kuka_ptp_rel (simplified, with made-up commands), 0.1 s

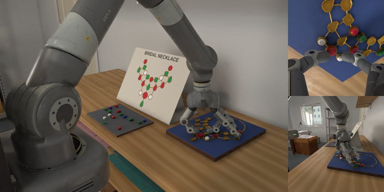R joints -15 39 -18 104 1 43 30, 617 -2 839, 5 -6 -100, 65 -76 7, 24, tips 0 -26 158, 30 117 163, 0 21 160, -30 118 163. Torso joints 726. Camera -102 -517 1324, 60 71 -36, 76 -65 -3

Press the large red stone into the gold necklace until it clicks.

PTP_REL {A1 0.36, A2 0.41, A3 0.06, A4 -0.57, A5 0.01, A6 0.18, A7 -0.31}
GRIP(23.3)
